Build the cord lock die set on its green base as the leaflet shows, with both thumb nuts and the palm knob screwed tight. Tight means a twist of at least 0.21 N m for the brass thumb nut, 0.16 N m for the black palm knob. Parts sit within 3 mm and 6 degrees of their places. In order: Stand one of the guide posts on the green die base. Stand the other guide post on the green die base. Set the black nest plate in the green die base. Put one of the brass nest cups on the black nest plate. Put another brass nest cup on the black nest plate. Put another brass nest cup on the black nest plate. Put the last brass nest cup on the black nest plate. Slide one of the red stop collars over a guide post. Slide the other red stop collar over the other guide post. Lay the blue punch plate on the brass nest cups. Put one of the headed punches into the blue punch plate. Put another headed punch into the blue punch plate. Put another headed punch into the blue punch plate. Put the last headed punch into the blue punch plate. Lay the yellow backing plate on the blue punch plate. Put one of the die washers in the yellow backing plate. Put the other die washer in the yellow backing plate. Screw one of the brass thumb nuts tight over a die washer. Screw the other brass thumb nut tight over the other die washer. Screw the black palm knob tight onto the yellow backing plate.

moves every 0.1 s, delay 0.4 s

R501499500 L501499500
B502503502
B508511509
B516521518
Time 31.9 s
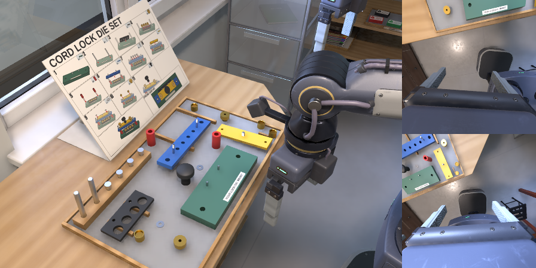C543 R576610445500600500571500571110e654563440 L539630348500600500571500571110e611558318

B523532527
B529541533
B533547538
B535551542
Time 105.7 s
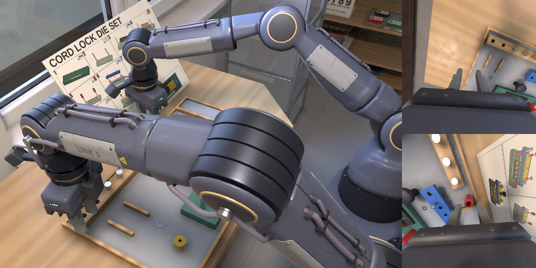C543 R467669440500600500427500569037e544596435 L448650351500600500525500597032e513570311

R502520500
R501518500
R501512500
hold
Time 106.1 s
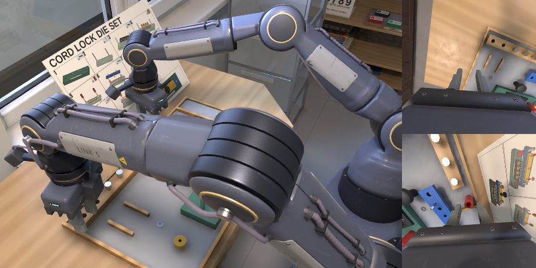C543 R467671439500600500427500569037e544597436 L448650351500600500525500597032e513570311

hold
R501499500
R501499500500500500463
hold
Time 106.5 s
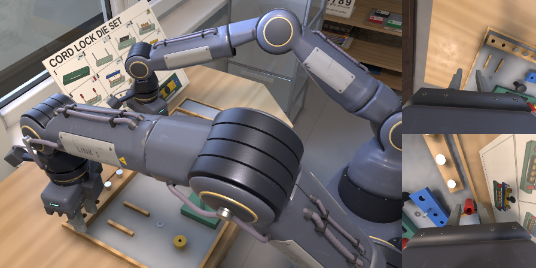C543 R467678440500600500427500569037e543598436 L448650351500600500525500597032e513570311

hold
hold
hold
hold
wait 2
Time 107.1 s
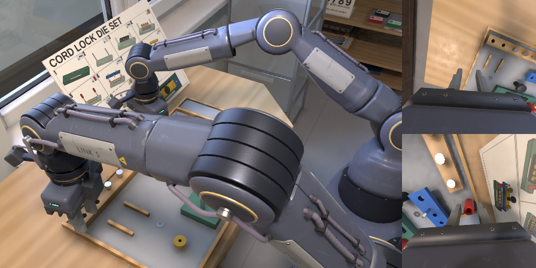C543 R467678440500600500427500569026e543598436 L448650351500600500525500597032e513570311

R501494500
R502486499
R503468496
R507453490
R515442476
R524440463
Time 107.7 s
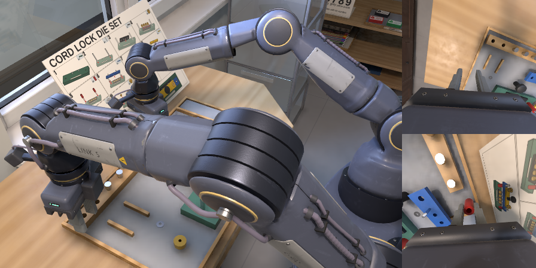C543 R467677440500600500427500569023e543597436 L448650351500600500525500597032e513570311

R530447453e527464488
R533459447
R533477445
R534490444
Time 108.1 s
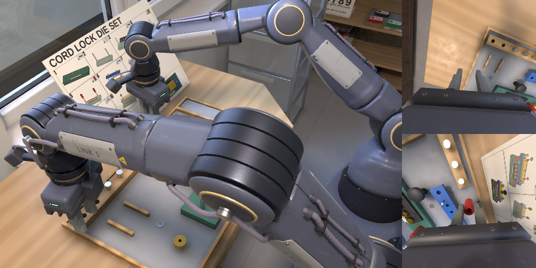C543 R471657433499600500427499569023e551585432 L448650351500600500525500597032e513570311

R534497445
R533499446
R532500448
R529501452
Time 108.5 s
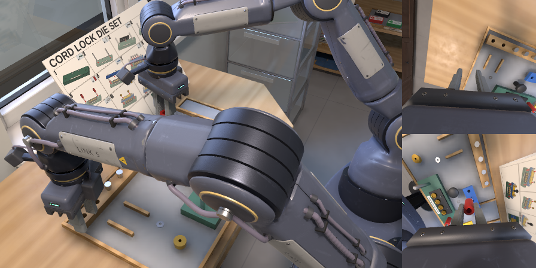C543 R484642410499600500427499569023e561572426 L448650351500600500525500597032e513570311

R522504465
R514509479
R507511491499500500500
R503510497
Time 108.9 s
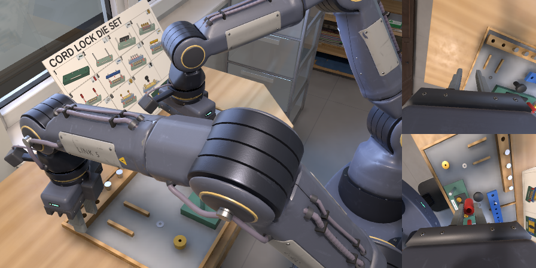C543 R497642388500600500427500569023e568567419 L448650351500600500525500597032e513570311

R501506501
hold
hold
hold
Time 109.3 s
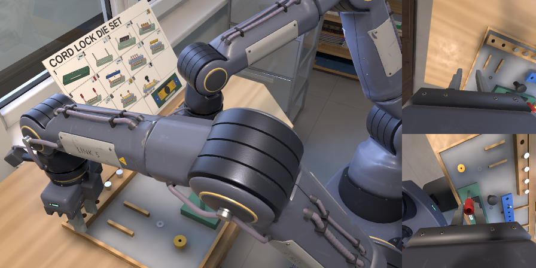C543 R502646380500600500427500569023e568566418 L448650351500600500525500597032e513570311

R501503501
R501508501
R501510501
R501508500
R501507500
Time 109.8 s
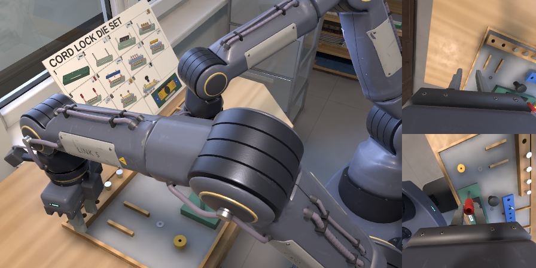C543 R502647380500600500427500569023e567566418 L448650351500600500525500597032e513570311

R501506501
R501503501
hold
hold
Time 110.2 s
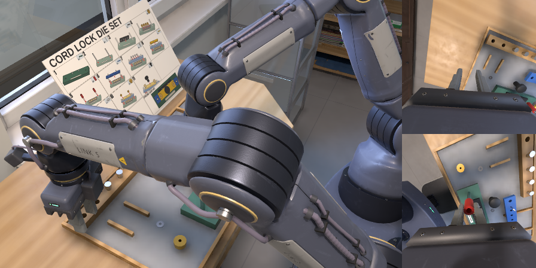C543 R502651380500600500427500569023e566567418 L448650351500600500525500597032e513570311

R502502500
R501505500
R501513500
R501520500
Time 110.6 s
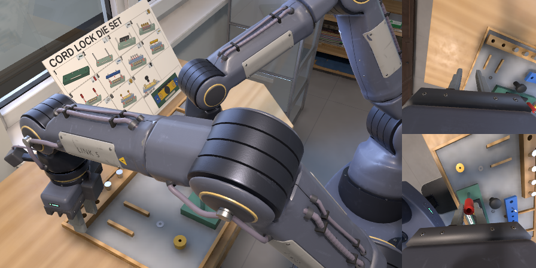C543 R502653380500600500427500569023e566567418 L448650351500600500525500597032e513570311

R501528500
R501530500
R502529500
R501524501
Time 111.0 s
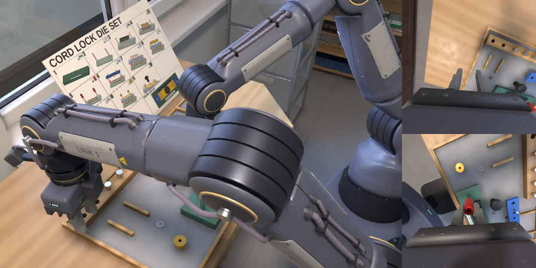C543 R502658380500600500427500569023e564569417 L448650351500600500525500597032e513570311

R501516501
R501508500500500501515
R501503500500500500511
R501500500500500500500
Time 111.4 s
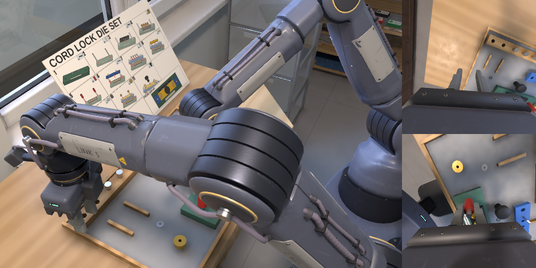C543 R502671380500600500427500569023e559572417 L448650351500600500525500597032e513570311

hold
hold
hold
hold
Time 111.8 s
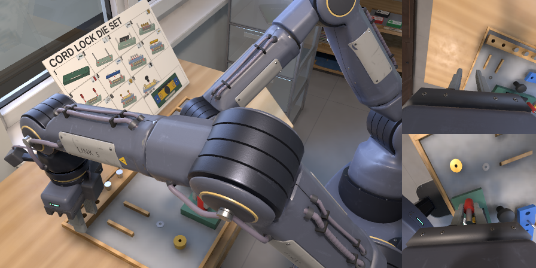C543 R502673380500600500427500569025e558573416 L448650351500600500525500597032e513570311

hold
R501493500
R501485501
R501471500
R502460500
R502463501
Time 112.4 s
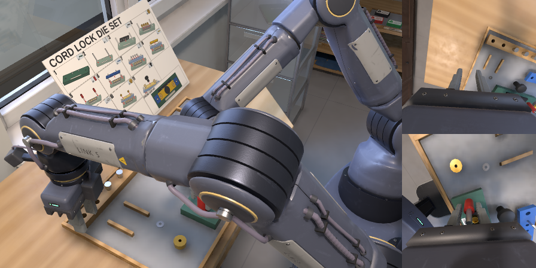C543 R502672380500600500427500569034e558572416 L448650351500600500525500597032e513570311

R501474504500500500523
R499487515499498500500
R496496528499496501500
R495500544498494501500
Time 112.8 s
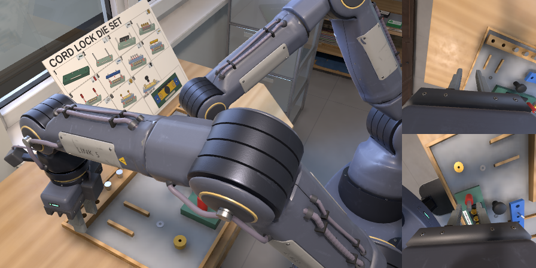C543 R502658380499600500427500569034e564568418 L448650351500600500525500597032e513570311

R493499555498493501500
R492500560497492501500
R492500563497492502500
R493501563498492502500
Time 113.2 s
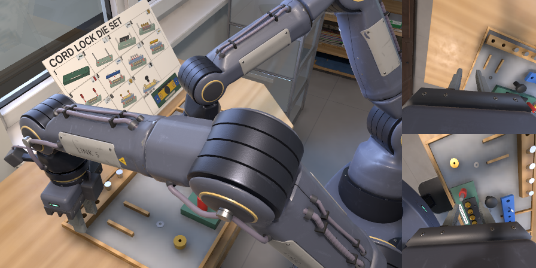C543 R500655391499600498424500565057e567568424 L448650351500600500525500597032e513570311

R492503562498492502500
R492511559498492502500
R493521554498492502500
R495528539499494501500
